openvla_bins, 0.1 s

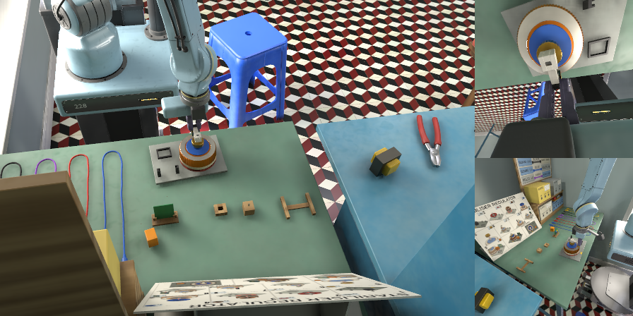R -103 -84 1073, -5 63 78, -97 16 -20, 9. Base. Camera 875, 5 -63 -78

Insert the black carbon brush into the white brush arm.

128 128 128 128 128 128 0 128 128 128
